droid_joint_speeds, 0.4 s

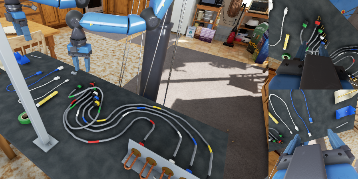R joints 25 27 78 0 -105 -25, 545 -436 234, 0 0 -100, 0 -100 0, 94. L joints -37 18 77 0 -95 -111, 454 -62 153, 0 0 -100, -54 84 0, 44. Torso joints 832. Camera 831 542 553, -64 -47 -60, -63 77 7

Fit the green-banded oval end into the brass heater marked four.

[0.00, 0.00, 0.00, 0.00, 0.00, 0.00, 0.00, -0.17, 0.32, -0.81, 0.00, 0.49, -0.72, 0.53, 0.000]
